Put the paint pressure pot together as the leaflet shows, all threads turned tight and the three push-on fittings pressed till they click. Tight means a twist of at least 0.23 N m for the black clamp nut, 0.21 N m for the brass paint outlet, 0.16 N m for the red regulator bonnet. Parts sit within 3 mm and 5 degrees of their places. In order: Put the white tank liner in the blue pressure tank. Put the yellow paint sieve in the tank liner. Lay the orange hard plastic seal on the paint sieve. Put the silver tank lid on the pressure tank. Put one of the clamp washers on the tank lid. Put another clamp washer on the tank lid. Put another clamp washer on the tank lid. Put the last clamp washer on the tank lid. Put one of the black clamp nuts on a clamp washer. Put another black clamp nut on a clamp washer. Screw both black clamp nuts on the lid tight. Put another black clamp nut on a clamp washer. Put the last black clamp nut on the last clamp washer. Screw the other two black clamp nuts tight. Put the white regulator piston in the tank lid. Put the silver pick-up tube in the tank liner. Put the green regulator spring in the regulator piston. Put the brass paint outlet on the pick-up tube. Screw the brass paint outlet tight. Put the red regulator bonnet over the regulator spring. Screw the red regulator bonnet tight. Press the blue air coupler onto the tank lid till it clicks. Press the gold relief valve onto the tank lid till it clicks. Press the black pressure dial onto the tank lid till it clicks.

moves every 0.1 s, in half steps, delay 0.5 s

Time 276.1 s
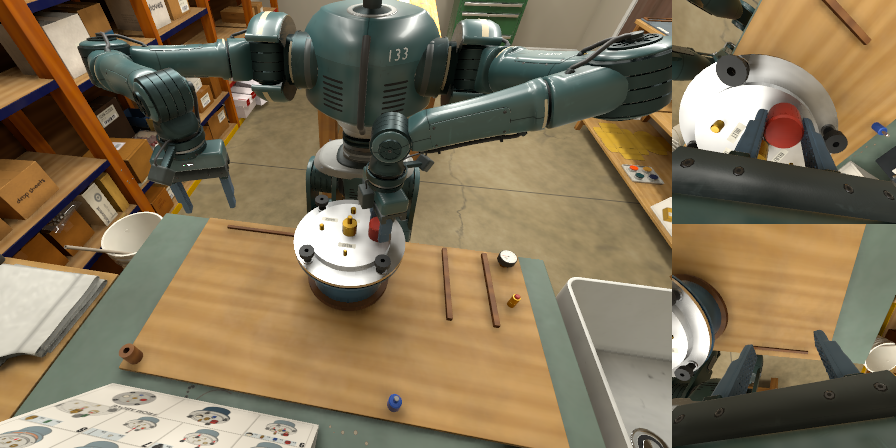C548 R437607359500600500402500482070e385561414 L518623358501600500520500402040e589544351

L498500501503592500500
L498500501503604500500e505514496
L498500501503608500500
L498500501503608500500
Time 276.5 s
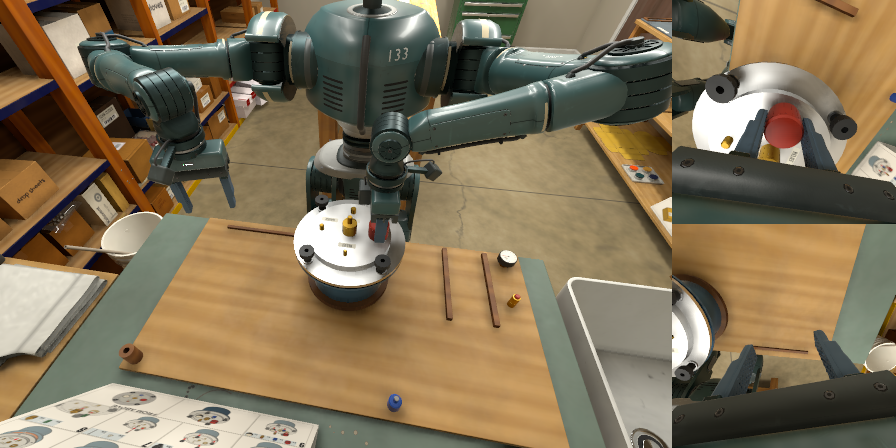C548 R437607359500600500402500482070e385561414 L518623358501600500491500400040e589545351

L498500501503608500500e503510498
L498500501503608500500
L500500503501608502500
L500500503501608502500e503510498
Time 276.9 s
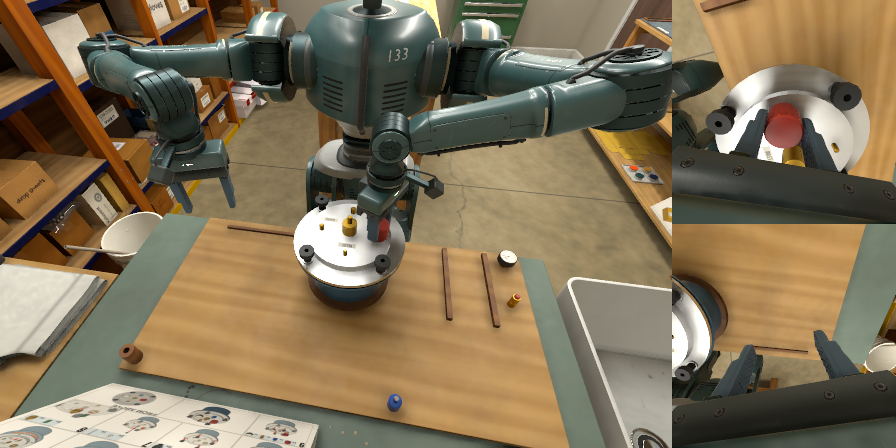C548 R437607359500600500402500482070e385561414 L518623357500600500434500425040e590547351

L500500503500604500500
L500500503501578502500
L501500502501550502500
L501500502500538500500
